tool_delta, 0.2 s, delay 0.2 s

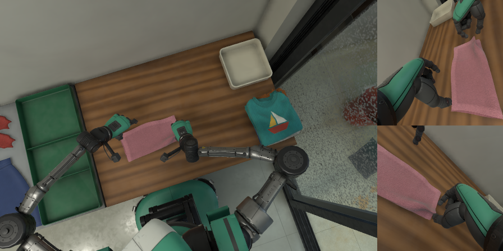R -41 1099 150, 0 100 0, -39 0 92, 13, tips 15 27 124, 15 67 126, 6 43 74, -10 40 66, -21 39 59. L -251 1055 159, 3 100 2, -66 3 -75, 50, tips 15 -2 125, 15 -92 125, 7 -43 74, -10 -41 66, -22 -39 60. Base. Camera 1164, 0 99 17, 100 0 0

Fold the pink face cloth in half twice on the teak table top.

R501500514501500500499t500500500i500499500m500500500r500500500l500500500 L503482503499500527499t500499500i500501500m500500500r500500500l500500500 B500500500
